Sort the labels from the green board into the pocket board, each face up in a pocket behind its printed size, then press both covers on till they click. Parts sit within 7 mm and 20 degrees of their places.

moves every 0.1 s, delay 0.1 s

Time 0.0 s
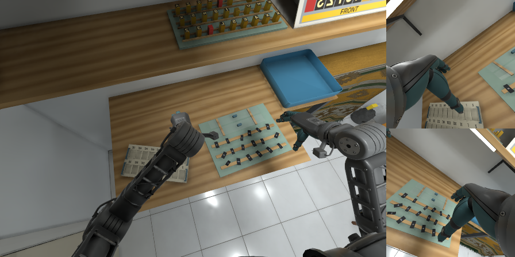C566 R590637305500600499474501597096t515488623i521606624m504606625r487607622e622628206 L493645312500600500526501404096t515512623i521394624m504394625r487393622e440638233 E485566

hold
L497500494
L491500486
L483501474
L477501464
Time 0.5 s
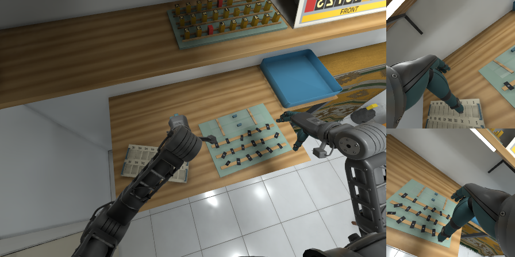C566 R590637305500600499474501597096t515488623i521606624m504606625r487607622e622628206 L491645308500600501526501404096t515512623i521394624m504394625r487393622e438639231 E485566

L473501458
L473501457
L476501462
L482501471
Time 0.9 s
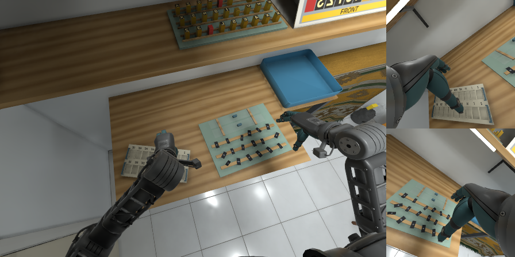C567 R590637305500600499474501597096t515488623i521606624m504606625r487607622e622628206 L478646289500600501526501404096t515512623i521394624m504394625r487393622e424643214 E485566

L489500483
hold
L500500499
hold
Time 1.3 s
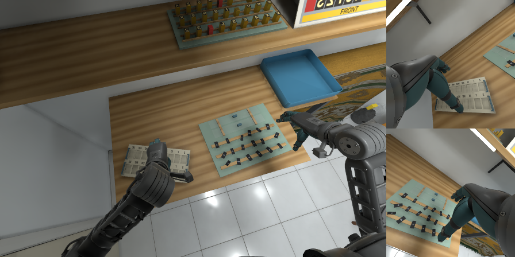C567 R590637305500600499474501597096t515488623i521606624m504606625r487607622e622628206 L475646284500600501526501404096t515512623i521394624m504394625r487393622e421643209 E485566

hold
B499500504
B495500514
B490500528
B485500541
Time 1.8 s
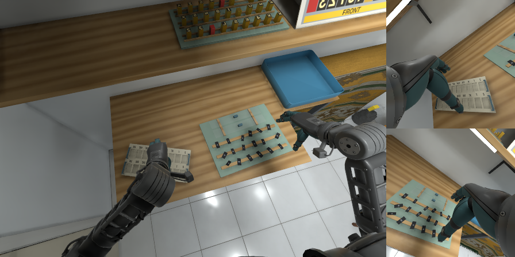C567 R585634302500600499471501596096t515488623i521606624m504606625r487607622e620624205 L471642278500600501529501404096t515512623i521394624m504394625r487393622e420640200 E485566

B481501553
B478502563
B476502570
B474504574
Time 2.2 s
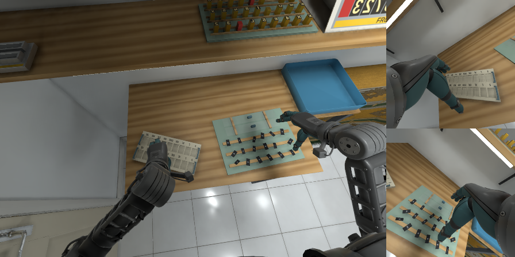C566 R585635305500600499472501596096t515488623i521606624m504606625r487607622e620625207 L472643282500600501528501404096t515512623i521394624m504394625r487393622e419640207 E485566

B474506575
B475507574
B477508569
B480509562
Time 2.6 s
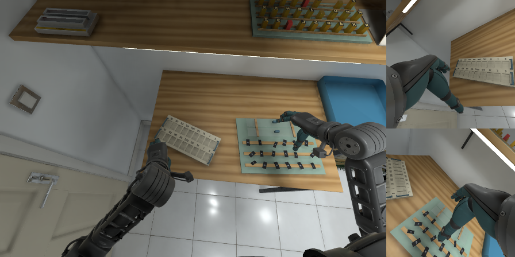C566 R578636306501600499468501595096t515488623i521606624m504606625r487607622e616626210 L465644277500600501533501405096t515512623i521394624m504394625r487393622e416641196 E485566

B483508553
B487506542
B492505529
B496503515
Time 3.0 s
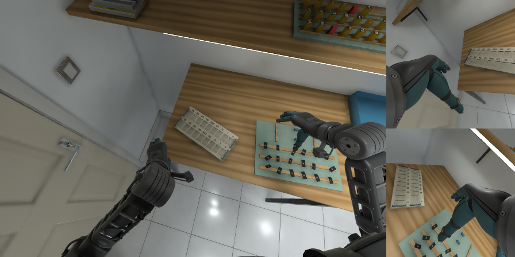C566 R587636303501600499473501596096t515488623i521606624m504606625r487607622e621627205 L474644281500600501528501404096t515512623i521394624m504394625r487393622e421642206 E485566

hold
hold
hold
hold
